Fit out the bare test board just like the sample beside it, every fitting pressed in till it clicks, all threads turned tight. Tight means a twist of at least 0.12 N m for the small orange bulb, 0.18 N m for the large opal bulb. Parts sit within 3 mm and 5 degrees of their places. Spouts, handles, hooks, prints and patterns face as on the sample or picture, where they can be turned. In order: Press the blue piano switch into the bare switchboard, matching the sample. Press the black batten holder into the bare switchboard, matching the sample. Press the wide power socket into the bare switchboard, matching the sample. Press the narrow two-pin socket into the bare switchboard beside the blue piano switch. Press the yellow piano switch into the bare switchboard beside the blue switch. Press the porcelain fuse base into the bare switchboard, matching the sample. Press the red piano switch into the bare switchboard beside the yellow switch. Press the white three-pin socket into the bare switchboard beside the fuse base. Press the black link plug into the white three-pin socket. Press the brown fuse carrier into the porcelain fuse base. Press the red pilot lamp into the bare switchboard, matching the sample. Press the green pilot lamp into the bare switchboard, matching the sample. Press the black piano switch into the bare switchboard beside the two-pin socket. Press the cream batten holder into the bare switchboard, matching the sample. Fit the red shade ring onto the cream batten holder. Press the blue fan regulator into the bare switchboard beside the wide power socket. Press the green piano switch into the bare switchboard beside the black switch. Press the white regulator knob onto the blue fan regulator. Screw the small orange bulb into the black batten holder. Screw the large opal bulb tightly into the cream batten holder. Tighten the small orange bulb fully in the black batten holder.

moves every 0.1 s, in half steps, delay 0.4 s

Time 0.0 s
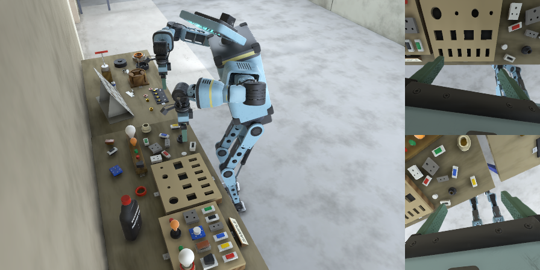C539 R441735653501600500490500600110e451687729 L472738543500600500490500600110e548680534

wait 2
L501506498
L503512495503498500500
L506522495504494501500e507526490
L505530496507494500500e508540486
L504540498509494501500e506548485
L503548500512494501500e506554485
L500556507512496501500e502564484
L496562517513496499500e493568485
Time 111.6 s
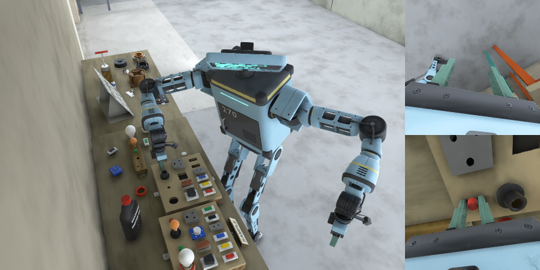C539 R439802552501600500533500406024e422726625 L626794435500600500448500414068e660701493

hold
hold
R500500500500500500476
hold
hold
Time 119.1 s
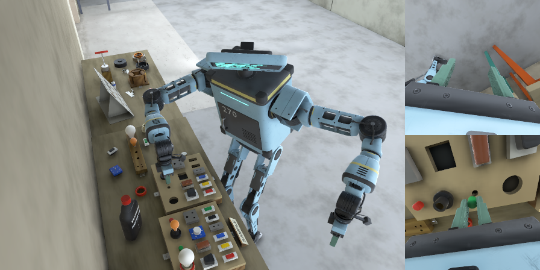C539 R451797517501600500533500406018e433726591 L626794435500600500448500414068e660701493

hold
R501508498
R501516498
R501520498
R498520499499500502500
R500522500
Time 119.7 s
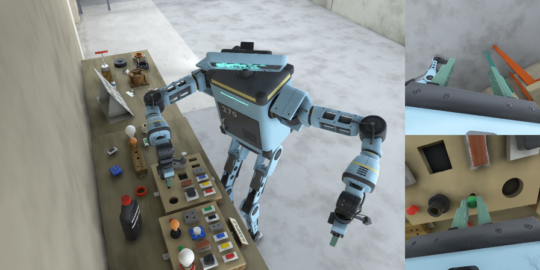C539 R451798517501600500533500406018e433726591 L626794435500600500448500414068e661700493

R500522500
R502522501
R502528501
R502530501
hold
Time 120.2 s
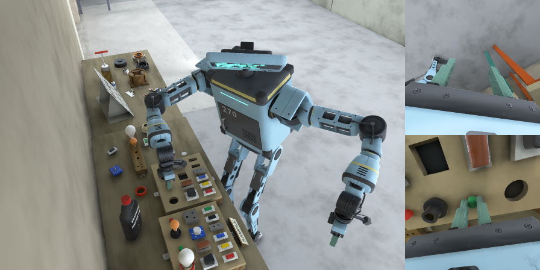C539 R451802517500600500533500406018e434729590 L626794435500600500448500414068e660700493

hold
hold
R502512501501500498510
R502500501501500498506
R500484500
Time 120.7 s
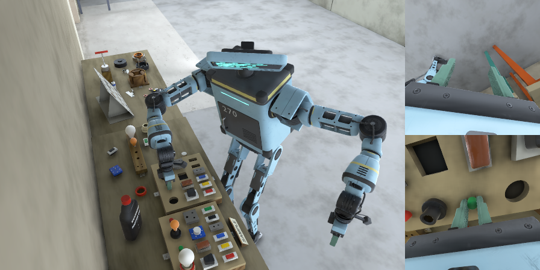C539 R451803517500600499533499406018e434729590 L626794436500600500448500414068e660701493

R500474500
R500470500
R500476503
R499486502
hold
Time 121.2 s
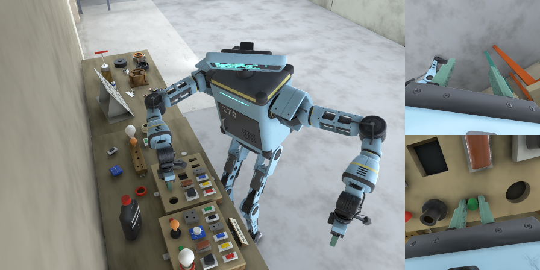C539 R451802517501600500533500406024e433728590 L626794435500600500448500414068e661701493

hold
R500500500500500500476
hold
hold
R500502500
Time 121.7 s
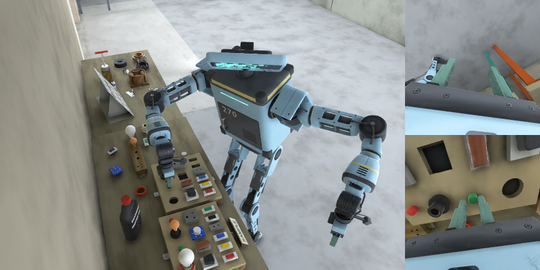C539 R451798517501600500533500406024e433727591 L626794435500600500448500414068e660700493

hold
R500510500
R500516500
R500522500
R500524500
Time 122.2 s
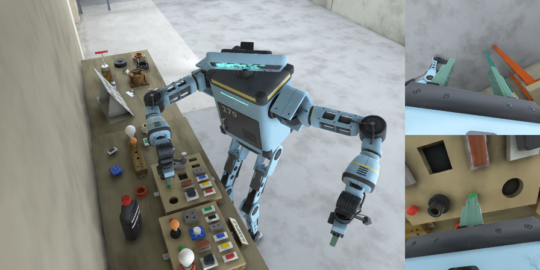C539 R451798517501600500533500406000e433727591 L626794435500600500448500414068e661700493

R499532502
R499540502
hold
R499540502
hold
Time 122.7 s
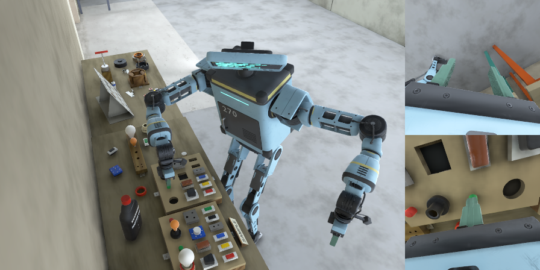C539 R451799517500600499533499406000e433727591 L626794436500600500448500414068e660700493

hold
R494500505
R485466514500498500500
R458444534500494500500
R438444556500488500538
R425470572500486500500e466472576
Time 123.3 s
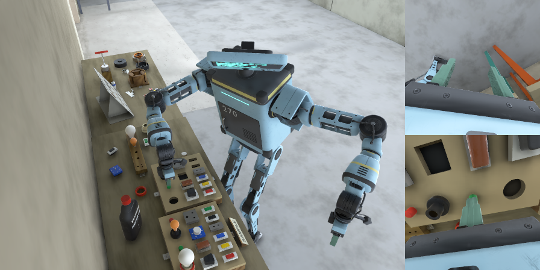C539 R451800517500600500533499406000e433728591 L626794436500600500448500414068e660701493

R419488573500486500500e470480580
R416498573501486498500e476490579
R416500573501486498500e483494576
R417506576500486500500e488496572
R417506576500484500500
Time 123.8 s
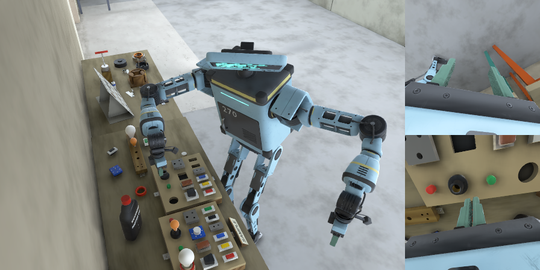C539 R437790530500600500541500409019e425720608 L626794435500600500448500414068e661701493

R417510576502484501500
R416510573502486501500
R416512573500486500500
R419516573500486500500
R421518574500486500500
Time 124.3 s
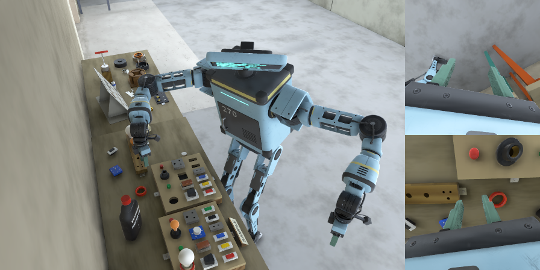C539 R412790552501600500555500416038e422719627 L626794435500600500448500414068e661700493

R419518573502486501500
R419520573502484501500
R418524574500484500500
R419526573500486500500
R420528571502486501500e501508498
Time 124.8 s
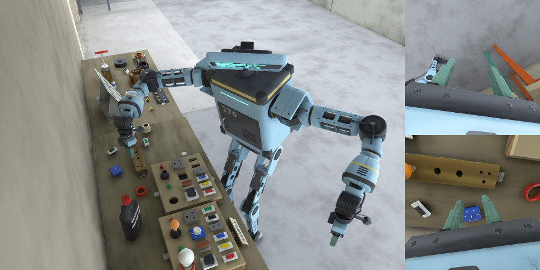C539 R392794570501600500564499423038e422721640 L626794435500600500448500414068e661700493

R427532566502486501500e499510487
R434532559500488500500
R453532542500492500500
R474530523500494503500
R489518509
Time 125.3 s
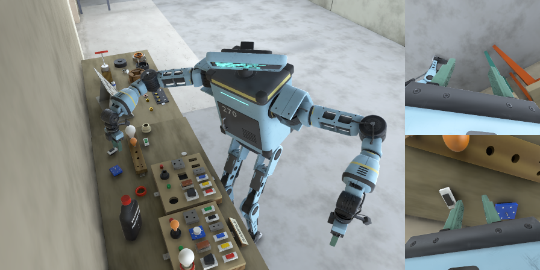C539 R368801591501600500575500434038e422724641 L626794435500600500448500414068e660701493

hold
hold
hold
R500506497
R499512494
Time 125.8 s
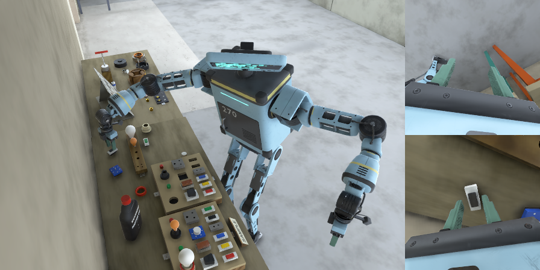C539 R361807597500600500578500437038e423727637 L626794435500600500448500414068e660700493

R499520494
R500524497
R501522498
R500516500
hold
